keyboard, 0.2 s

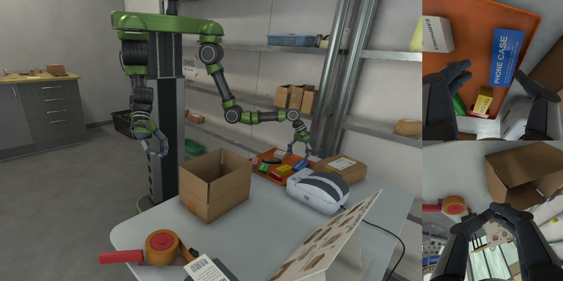R -176 409 828, 57 81 -17, 66 -32 67, 0, tips 0 -4 144, 12 3 146, -12 6 146. L 530 588 1234, 0 100 0, 77 0 -63, 74, tips 0 46 145, 12 -45 147, -12 -45 147. Base. Camera 666, 1 39 92, 100 -4 0

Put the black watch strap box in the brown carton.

L> a12 w3 e5 x19 thumb 0 -6 0 index 0 6 0 middle 0 6 0
